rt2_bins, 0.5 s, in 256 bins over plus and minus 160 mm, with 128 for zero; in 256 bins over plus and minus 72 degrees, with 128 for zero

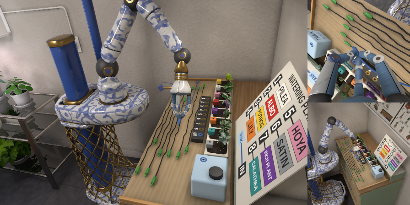R 437 -119 123, -1 -46 -89, 2 89 -46, 5, tips 0 -14 147, 8 5 147, -8 5 147. Base. Camera 622 -910 661, -31 81 -50, 95 29 -11

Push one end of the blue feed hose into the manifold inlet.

0 141 128 126 142 132 136 255 128 128 128 128 128 128 128 128 128 128 128 128
